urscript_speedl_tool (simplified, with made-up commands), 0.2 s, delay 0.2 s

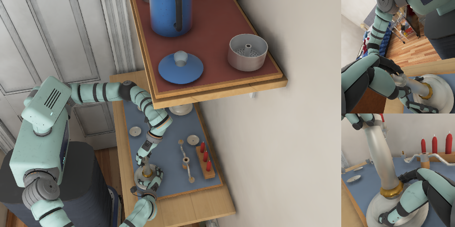R -131 1237 647, -45 50 74, 83 -7 56, 81, tips 13 -7 102, 20 89 104, 5 90 105. L -133 1104 648, -1 100 -1, 63 1 77, 29, tips 14 -18 105, 20 -60 105, 5 -60 105. Base. Camera 1273, -2 78 63, 100 3 0

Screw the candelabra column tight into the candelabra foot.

right: speedl(in_tool([0.001, 0.001, 0.001, 0.00, 0.00, 0.00]), a=5)
right: rq_move(0)
right: set_thumb([0.000, 0.000, 0.000])
right: set_index([0.000, 0.000, 0.000])
right: set_middle([0.000, 0.000, 0.000])
left: speedl(in_tool([0.003, 0.005, -0.002, -0.01, 0.00, -1.90]), a=5)
left: rq_move(130)
left: set_thumb([-0.003, 0.016, 0.000])
left: set_index([0.000, -0.010, 0.000])
left: set_middle([0.000, -0.006, 0.000])
set_base([0.000, 0.000, 0.00])
